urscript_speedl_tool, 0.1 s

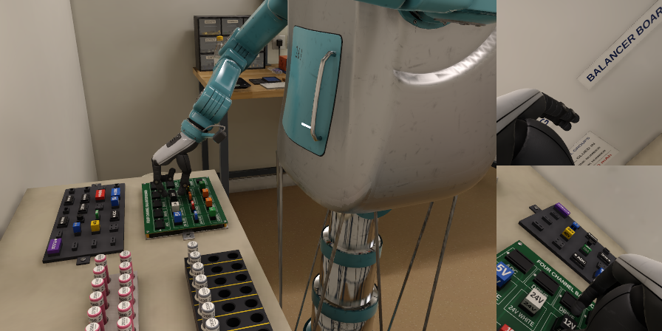R -176 428 856, 1 100 -4, -97 0 -23, 11, tips 15 29 124, 15 65 125, 7 44 72. L -291 -30 637, 0 100 0, 97 0 25, 96, tips 15 12 123, 21 -106 124, 4 -106 125. Base. Camera 476, 0 39 92, 100 0 0

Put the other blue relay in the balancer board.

speedl(in_tool([-0.003, 0.019, -0.056, 0.00, 0.00, 0.00]), a=5) # right
rq_move(227) # right
set_thumb([0.000, 0.000, 0.000]) # right
set_index([0.000, 0.000, 0.000]) # right
set_middle([0.000, 0.004, 0.014]) # right
speedl(in_tool([0.000, 0.000, 0.000, 0.00, 0.00, 0.00]), a=5) # left
rq_move(0) # left
set_thumb([0.000, 0.000, 0.000]) # left
set_index([0.000, 0.000, 0.000]) # left
set_middle([0.000, 0.000, 0.000]) # left
set_base([0.000, 0.000, 0.00])
